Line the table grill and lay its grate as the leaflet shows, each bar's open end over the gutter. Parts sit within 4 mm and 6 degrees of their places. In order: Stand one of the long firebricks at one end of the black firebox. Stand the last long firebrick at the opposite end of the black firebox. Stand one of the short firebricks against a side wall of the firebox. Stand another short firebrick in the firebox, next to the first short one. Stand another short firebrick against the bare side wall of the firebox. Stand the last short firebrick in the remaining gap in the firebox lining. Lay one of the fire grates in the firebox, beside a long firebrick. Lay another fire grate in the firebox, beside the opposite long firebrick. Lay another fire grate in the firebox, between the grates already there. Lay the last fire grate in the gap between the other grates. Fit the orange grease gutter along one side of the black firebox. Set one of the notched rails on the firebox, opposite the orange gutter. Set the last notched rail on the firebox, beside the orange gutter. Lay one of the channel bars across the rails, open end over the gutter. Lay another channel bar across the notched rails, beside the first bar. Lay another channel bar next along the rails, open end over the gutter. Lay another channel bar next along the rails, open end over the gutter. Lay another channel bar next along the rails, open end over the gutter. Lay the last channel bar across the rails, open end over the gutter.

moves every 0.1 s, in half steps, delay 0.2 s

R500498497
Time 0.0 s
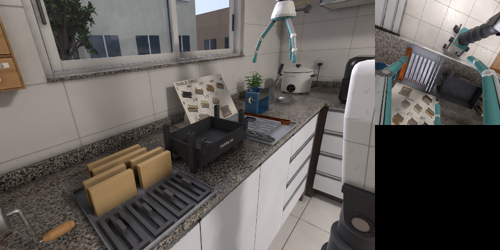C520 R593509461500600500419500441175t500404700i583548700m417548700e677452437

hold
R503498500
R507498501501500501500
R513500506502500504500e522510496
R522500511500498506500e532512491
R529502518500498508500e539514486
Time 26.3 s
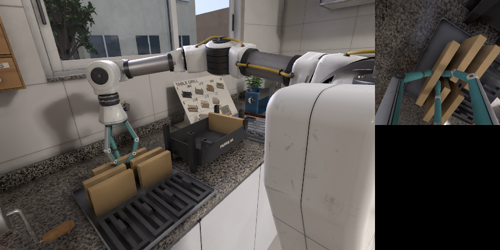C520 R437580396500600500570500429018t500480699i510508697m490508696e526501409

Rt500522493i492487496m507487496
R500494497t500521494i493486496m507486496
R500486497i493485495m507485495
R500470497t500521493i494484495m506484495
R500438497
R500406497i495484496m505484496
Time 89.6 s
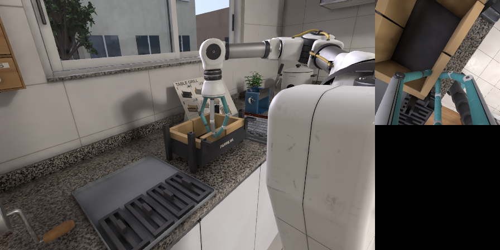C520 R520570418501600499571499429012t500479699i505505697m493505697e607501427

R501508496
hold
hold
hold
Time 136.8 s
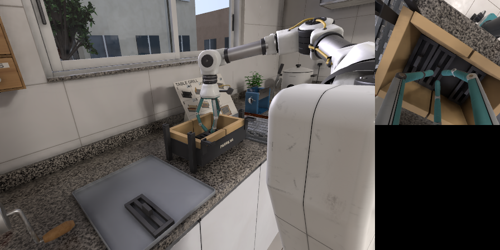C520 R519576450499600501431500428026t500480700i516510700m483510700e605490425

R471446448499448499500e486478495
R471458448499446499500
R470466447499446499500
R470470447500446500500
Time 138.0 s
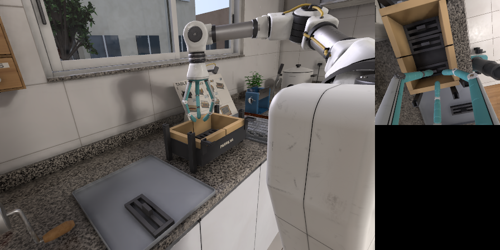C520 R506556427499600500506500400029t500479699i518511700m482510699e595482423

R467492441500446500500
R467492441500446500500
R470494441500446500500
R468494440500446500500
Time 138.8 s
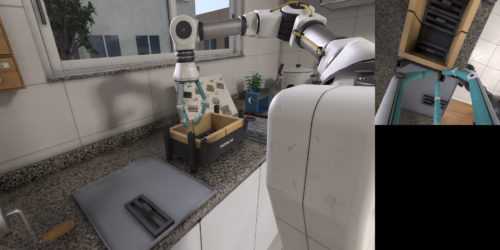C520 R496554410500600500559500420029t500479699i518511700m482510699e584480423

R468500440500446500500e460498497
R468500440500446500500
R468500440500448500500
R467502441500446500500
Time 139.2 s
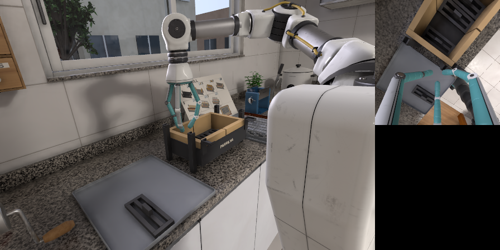C520 R491554401500600500580500440029t500479699i518511700m482510699e577480423

R468504442500446500500
R468504442500446500500
R468504440500446500500
R468506440500448500500
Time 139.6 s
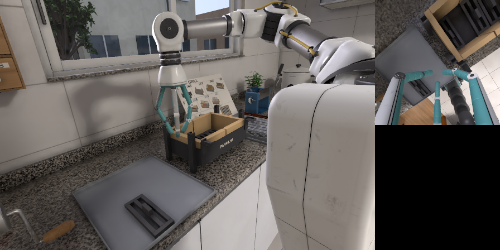C520 R486554393500600500594500465029t500479699i518511700m482510699e570479422

R467508441500446500500
R468512442500446500500
R468514442500446500500
R468514442499446501500e454510489
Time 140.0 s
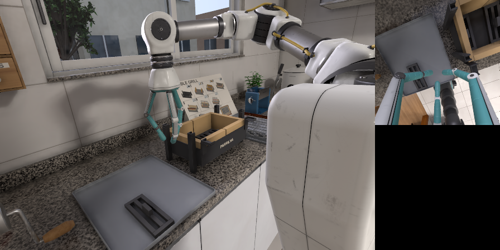C520 R482555384500600500600500492029t500479699i518511700m482510699e562480420

R470516444499446501500
R470520444500446500500
R471524445500446500500
R471526445500446500500
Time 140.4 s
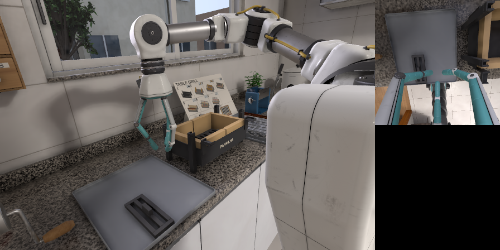C520 R477558376500600500598500521029t500479699i518511700m482510699e554482418

R470532444500446500500
R468542442500448500500
R467564438500450500500
R465586437500456500500
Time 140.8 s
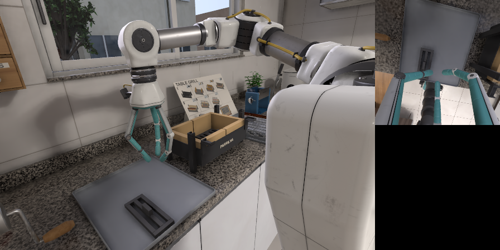C520 R472563367500600500586500551029t500479699i518511700m482510699e544486416

R471602445500468500500
R478604459
R487584475e473538495
R494560486e486526498
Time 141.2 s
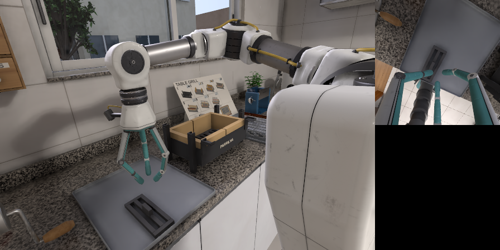C520 R467574359501600500573499568029t500479699i518511700m482510699e536491413

R499534492e496514502
R500518494
hold
hold
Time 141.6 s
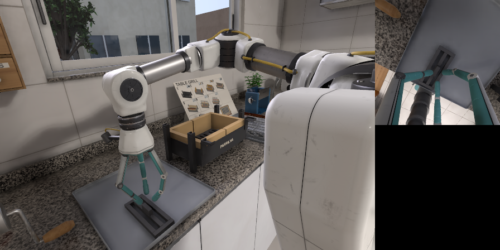C520 R466585356501600500571499570029t500479699i518511700m482510699e532496412

hold
hold
hold
hold
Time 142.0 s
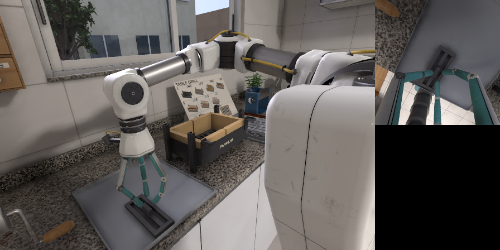C520 R466586356500600500571500570029t500479699i518511700m482510699e532497412

hold
R500498500
hold
hold
R500500497
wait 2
R500508497
R499516499
R499528499
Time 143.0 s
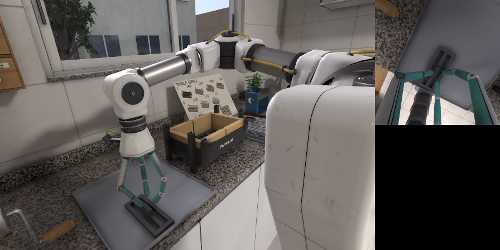C520 R466586356500600500571500570029t500479699i518511700m482510699e532497413

R499534499
R500536497
R500530497t500502500i498499500m502499500
R500522497t500508500i493496500m507496500
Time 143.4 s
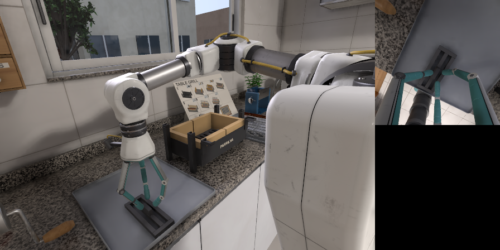C520 R465590357501600500571499570029t500479699i518511700m482510699e531500413

Rt500502499i497498499m503499499
R500506497t500507498i490494497m510494497
Rt500513495i484491493m516491493
Rt500518494i479488491m521488491
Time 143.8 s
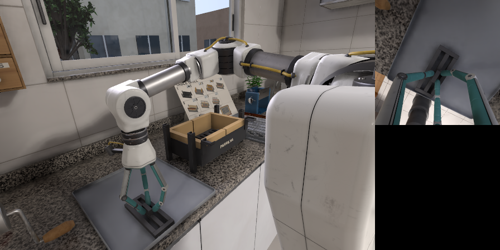C520 R465594356501600500571500570019t500483699i513508699m486508699e531501413

Rt500518493i486490493m514490493
Rt500520493i488489494m512489494
Ri489488494
R501496499t500519494m511488494
R501486499t500518494i489487494m511487494
R501472499
R501446501
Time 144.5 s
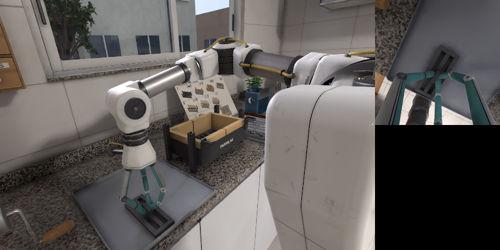C520 R465594356500600500571500570006t500486698i504505696m495505696e531502413

R503416505t500520493i490486494m510486494
R509386516
R516368530
R528366549t500519493i491486494m509486494
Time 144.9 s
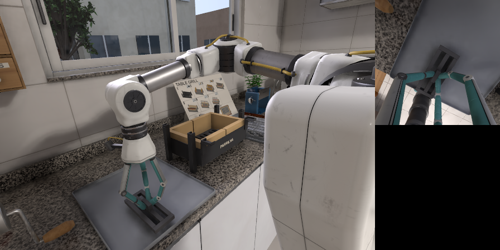C520 R466589357501600500571499570006t500485698i504505696m495505696e532499413

R538372566
R548386585e593456531
R554400599i492485494m508486494e601466534
R559416608e610476536
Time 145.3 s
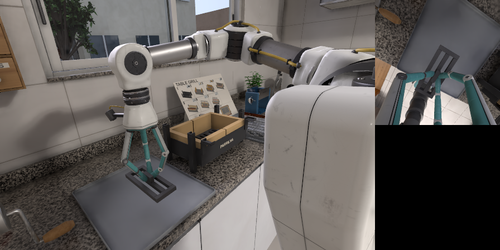C520 R469570364500600500571500570005t500485698i505504696m495504696e541490416

R562432617500500500500e611488534
R567446621e608500532
R568456625t500520493i493485495m507486495e608506529
R569466628e606510525
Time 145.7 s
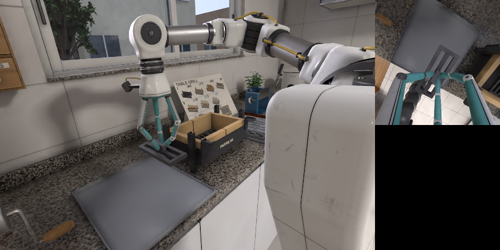C520 R479555382500600500571500570006t500485698i505504696m495504696e561486422

R569472628
R570480629
R570484629i495485495m506486495
R570490629
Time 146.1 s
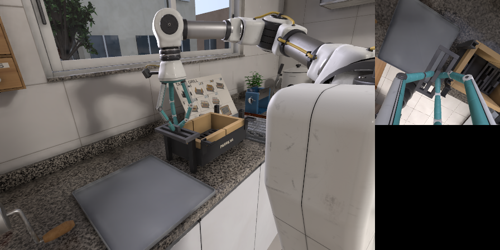C520 R488551400500600500571500570006t500484699i505504697m495504697e573487425

R570496629
R569508628t500519493i485491492m515491492e575528505
R567522623e570526503
R556540603
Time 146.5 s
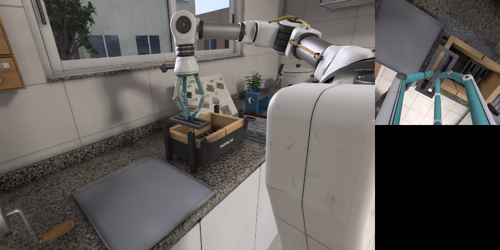C520 R499550420500600500571500570006t500484699i505503697m495503697e586490427

R543550578
R527548545
R514538520
R505520507
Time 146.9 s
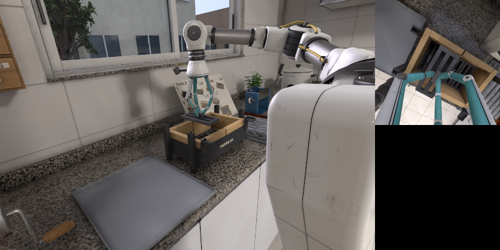C520 R508556438500600500571500570005t500485698i504505697m496505696e595495428

R500510497
hold
hold
Rt500518494i486488492m514488492
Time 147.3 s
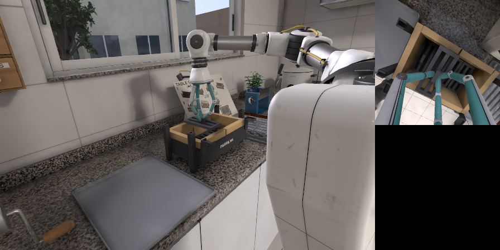C520 R510561441500600500571500570005t500485698i504505697m496505696e597497428

hold
hold
hold
hold
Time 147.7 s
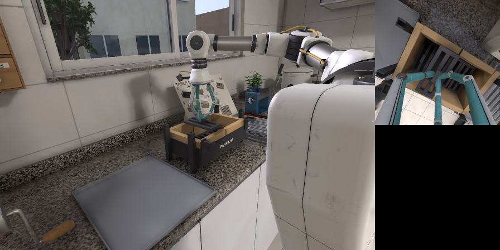C520 R510562441500600500571500570005t500485698i504505697m496505696e597498428

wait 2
R500496497
R500500497
R500508497
R500514497499500499500
R498522496
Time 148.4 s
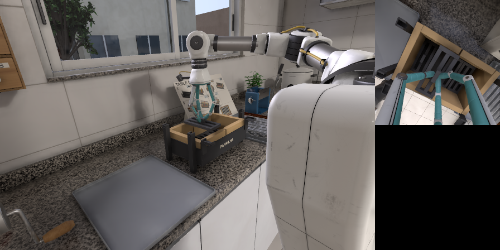C520 R510562441500600500571500570005t500485698i504505697m496505696e597498428

R498528496
R498540496
R500552497
R500566497
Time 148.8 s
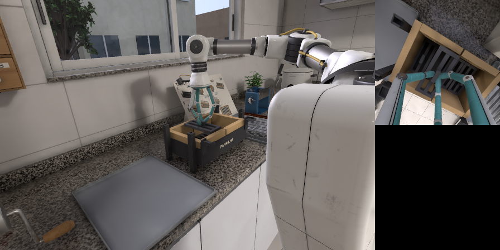C520 R510566441501600499571500570005t500485698i504505697m496505696e597499429

R500572497
R500572497e504530504
R501564496e502526504
R501550496e503522503
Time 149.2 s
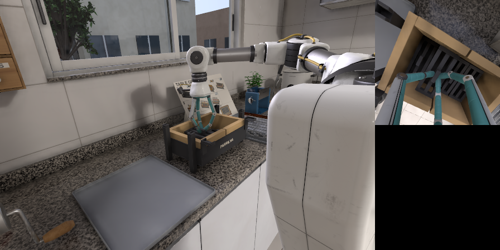C520 R510576441501600499571500570005t500485698i504505697m496505696e597504429

R501534496e507516501
R500520497
hold
hold
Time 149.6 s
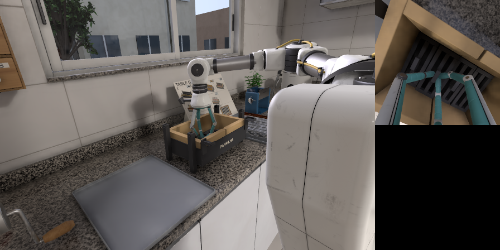C520 R510586441501600499571500570005t500485698i504505697m496505696e597507430

hold
R498502496t500513496i489490495m511491495
Rt500504498i496497498m504497498
Rt500499500i501500500m499500500
Rt500499500i501500500m499500500
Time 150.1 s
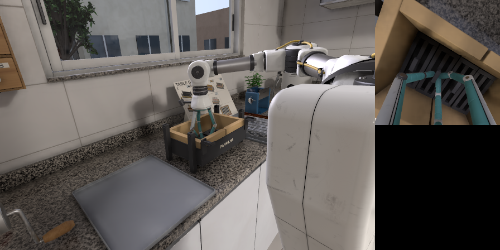C520 R510587441501600499571500570006t500485698i504505697m496505697e597507430

R500500497t500498500i502500500m498500500
hold
R501496496
R501486496
R498470496t500502500
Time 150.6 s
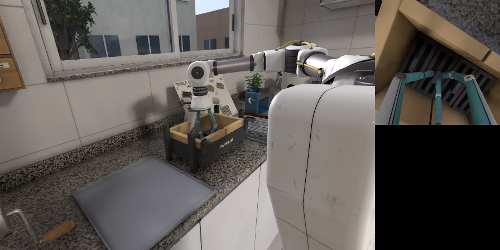C520 R510587441501600499571500570011t500483698i506507697m493507697e597508430

R498442496
R498414496t500499500i502500499m498500499
R498386496t500491501i514506501m487505501
R500368497t500485501i519509502m482509502
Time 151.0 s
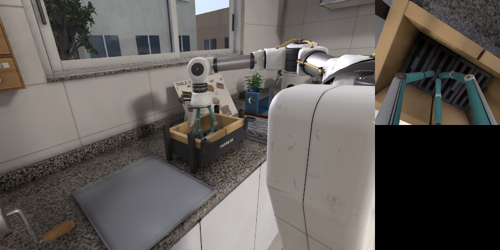C520 R510582441501600499571500570010t500484698i507507697m493507697e597507430

R500360497t500487501i517508503m483508503e499444489
R500360497501498501500
R500378497t500497500m496502501
R500400494i502501500m498501500
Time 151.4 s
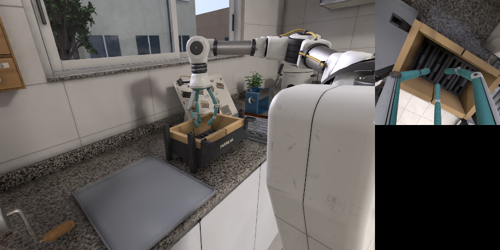C520 R510563441500600499571500570047t500469699i526515699m474515699e597500429

hold
hold
R500490497
R500500497
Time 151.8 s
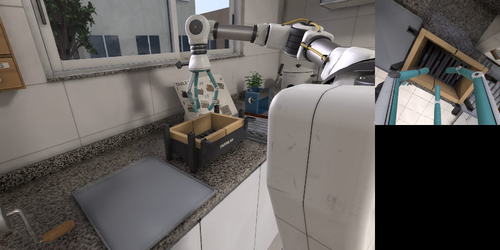C520 R509549441500600500571500571053t500467699i528517700m472516699e596493427

hold
hold
R500498497
hold
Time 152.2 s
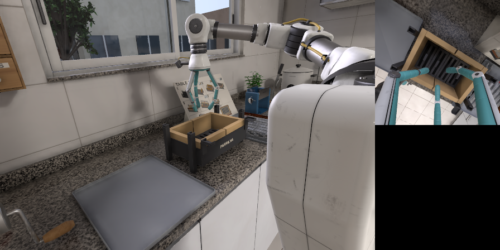C520 R510549441500600500571500571053t500467699i529517700m472516699e596493427

hold
B500497500
B499487500
B498472500
B498458500
B497447500
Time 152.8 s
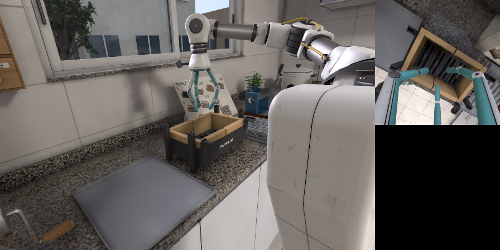C520 R511549442501600500571499571053t500467699i529517700m472516699e597493428

B497441500
B497440500
B497444500
B497451500
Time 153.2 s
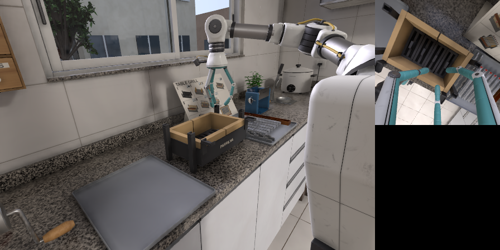C520 R531549455500600500571500571053t500467699i529517700m472516699e616493439

B497462500
B498475500
B499489500
hold
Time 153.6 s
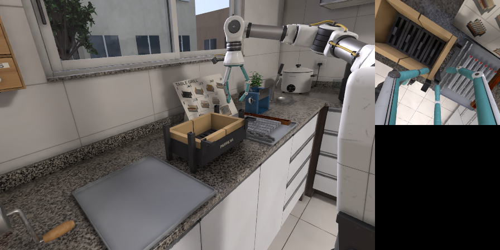C520 R548549466499600500571501571053t500467699i529517700m472516699e632493450

hold
hold
hold
hold
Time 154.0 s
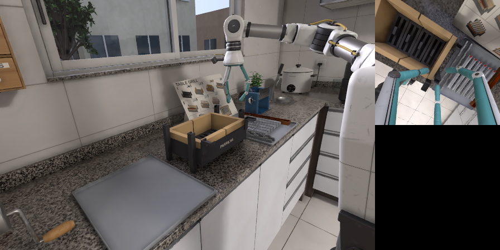C520 R546549465500600500570500571053t500467699i529517700m472516699e632492452

hold
hold
hold
hold
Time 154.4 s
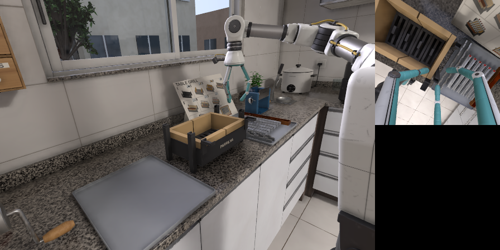C520 R548549466500600500571500571053t500467699i529517700m472516699e634493452

R503492500
R509490508
R526496525
R542506543
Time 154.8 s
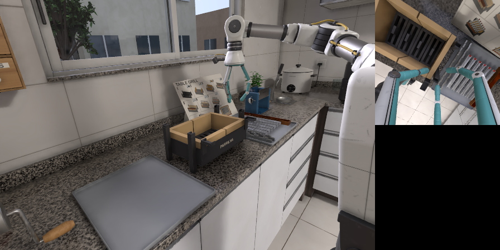C520 R548549466500600500571500571053t500467699i529517700m472516699e634493452

R565522566
R579534583
R589544595
R592548598
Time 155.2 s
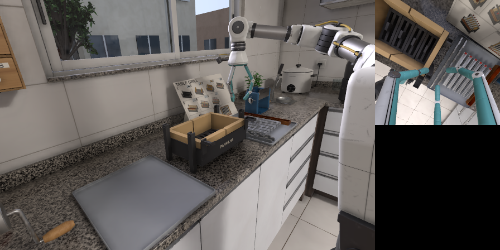C520 R554550473500600500571500571053t500467699i529517700m472516699e638494452

R594552599e555528492
R594552599
R595552601
R595554601
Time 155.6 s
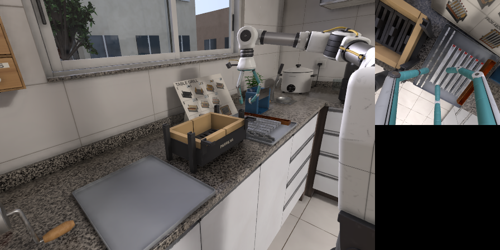C520 R568558489500600499571501571053t500467699i529517700m472516699e647499451

R594554599
R594556599
R592556598501502499500
R592558598
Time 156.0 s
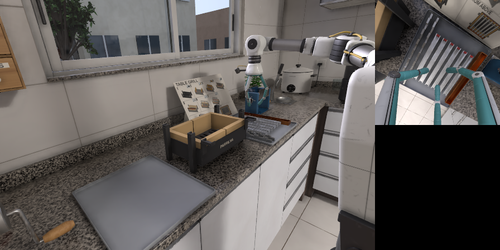C520 R585568507500600499571501571053t500467699i529517700m472516699e653505450

R591562597
R589564592
R578564580503500500500
R565560566
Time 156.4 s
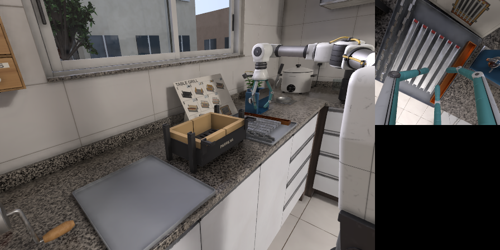C520 R597576520500600499571501570053t500467699i529517700m472516699e653508451

R544548544
R526534525
R510520509
R504510501
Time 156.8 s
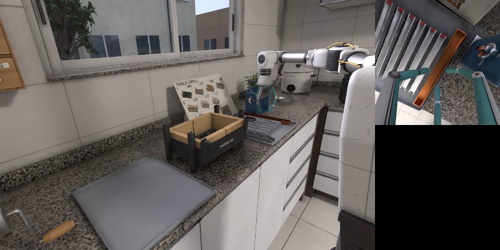C520 R607586531500600499571501570053t500467699i529517700m472516699e650513452

hold
hold
hold
hold
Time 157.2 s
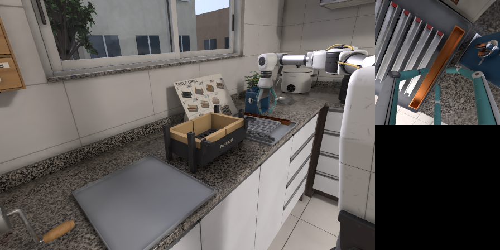C520 R608588532500600500571500570053t500467699i529517700m472516699e650513452

R500504497
R500510497
R500520497
R500524497
R501524496
